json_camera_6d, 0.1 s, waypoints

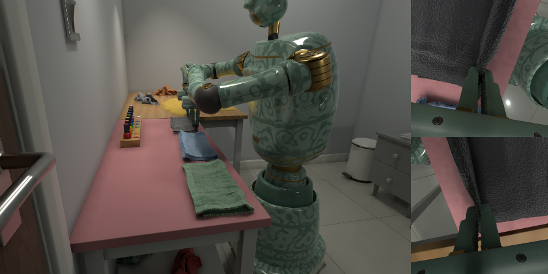R -82 -116 1277, -2 95 31, -98 5 -20, 5. L -45 -55 1100, -1 95 31, 98 -5 20, 6. Base. Camera 1132, 2 -95 -32
{"right": {"position": [-0.082, -0.116, 1.277], "rotation": [0.203, 0.305, -0.930, -0.979, 0.046, -0.198], "gripper": 0.005}, "left": {"position": [-0.045, -0.055, 1.100], "rotation": [-0.210, -0.311, 0.927, 0.978, -0.053, 0.204], "gripper": 0.006}, "base": [0.000, 0.000, 0.000]}

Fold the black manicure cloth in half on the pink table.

{"right": {"position": [-0.078, -0.112, 1.278], "rotation": [0.204, 0.309, -0.929, -0.979, 0.053, -0.198], "gripper": 0.006}, "left": {"position": [-0.041, -0.051, 1.101], "rotation": [-0.219, -0.315, 0.923, 0.976, -0.061, 0.211], "gripper": 0.007}, "base": [0.000, -0.001, 0.000]}
